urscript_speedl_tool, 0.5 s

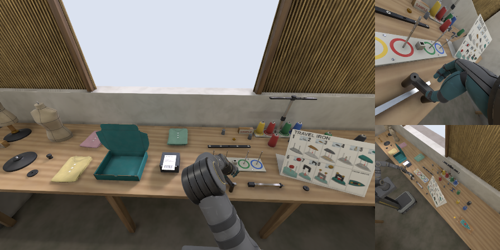R 235 698 467, 0 100 0, 91 0 42, 34, tips 12 16 104, 17 63 105, 3 63 105. Base. Camera 1575, 0 59 81, 100 0 0

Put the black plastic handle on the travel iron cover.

speedl(in_tool([0.000, 0.002, 0.009, 0.00, -0.01, 0.00]), a=5)
rq_move(146)
set_thumb([0.000, 0.000, 0.000])
set_index([0.000, 0.000, 0.000])
set_middle([0.000, 0.000, 0.000])
set_base([0.000, 0.000, 0.000])
